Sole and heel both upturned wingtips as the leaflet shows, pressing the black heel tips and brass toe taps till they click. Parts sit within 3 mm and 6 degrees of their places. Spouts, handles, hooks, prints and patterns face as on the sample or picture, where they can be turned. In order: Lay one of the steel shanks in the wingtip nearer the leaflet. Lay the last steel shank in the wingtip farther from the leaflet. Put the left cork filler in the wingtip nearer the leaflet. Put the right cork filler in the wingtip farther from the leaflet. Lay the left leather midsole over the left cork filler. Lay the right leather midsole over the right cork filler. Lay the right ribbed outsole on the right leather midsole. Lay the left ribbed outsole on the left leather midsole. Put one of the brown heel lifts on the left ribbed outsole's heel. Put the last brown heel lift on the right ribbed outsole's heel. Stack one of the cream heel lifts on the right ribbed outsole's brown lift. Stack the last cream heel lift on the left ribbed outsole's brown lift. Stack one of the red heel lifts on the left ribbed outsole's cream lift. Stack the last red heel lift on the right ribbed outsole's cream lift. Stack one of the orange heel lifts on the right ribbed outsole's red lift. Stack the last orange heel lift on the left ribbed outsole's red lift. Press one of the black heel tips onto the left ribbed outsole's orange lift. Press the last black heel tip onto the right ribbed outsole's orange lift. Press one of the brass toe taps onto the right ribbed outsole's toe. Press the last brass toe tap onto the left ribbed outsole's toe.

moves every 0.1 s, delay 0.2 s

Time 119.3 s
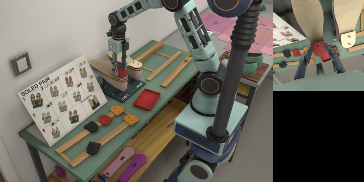C539 R479705553499600500559501580056e537591503

R499505500
R499504500
R500503500
hold
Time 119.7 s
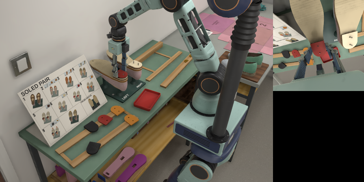C539 R479707553499600500560501580056e536592504

hold
R500500500500500500510
R500500500500500500508
hold
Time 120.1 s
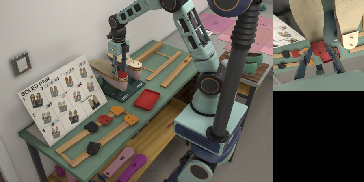C539 R479708553499600500560501580056e536592504

hold
R500499500
R500494500
R500488499
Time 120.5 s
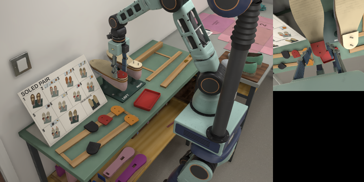C539 R479708553499600500560501580064e536592504

R499481497
R497479491
R492485479
R488496467
